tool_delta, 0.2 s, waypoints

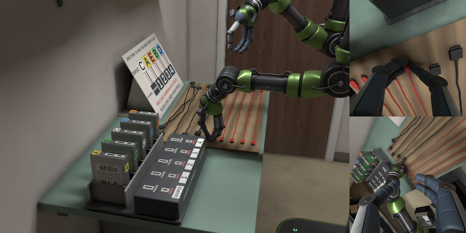R 213 365 1355, -33 93 -18, 71 37 60, 32, tips 0 -25 145, 12 24 147, -12 24 147. L 121 661 1241, 1 100 -6, -76 4 65, 4, tips 0 12 146, 12 -7 147, -12 -12 147. Base. Camera 690, -1 43 90, 100 2 0

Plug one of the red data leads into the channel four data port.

R501501500500500499501t500500501i500501500m500501500 L498501502501500500496t500496498i500500500m500506497 B500500500
